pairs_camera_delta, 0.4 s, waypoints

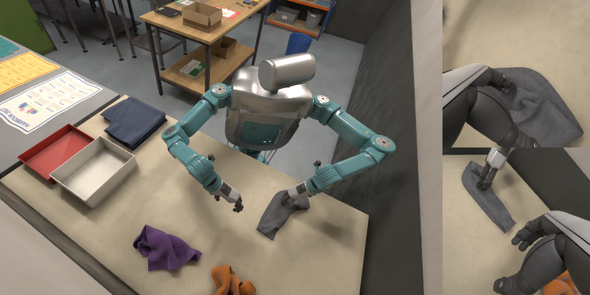R 22 211 794, -7 61 79, 91 36 -19, 60, tips 15 9 125, 21 84 126, 4 84 125. L 337 228 927, 26 56 79, 96 -26 -13, 96, tips 15 12 123, 22 -106 124, 4 -107 126. Base. Camera 1684, 7 -61 -79

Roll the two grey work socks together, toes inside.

R: position x=+0 y=+0 z=+0 grip=+1 thumb thumb_x=+0 thumb_y=+0 thumb_z=+0 index index_x=+0 index_y=-1 index_z=+0 middle middle_x=+0 middle_y=-1 middle_z=+0 | L: position x=+19 y=+0 z=+4 rotation rx=-0.5 ry=-3.2 rz=+2.5 thumb thumb_x=+0 thumb_y=+0 thumb_z=+0 index index_x=+0 index_y=+0 index_z=+0 middle middle_x=+0 middle_y=+0 middle_z=+0 | base forward=+0 left=+0 turn_left=+0.0
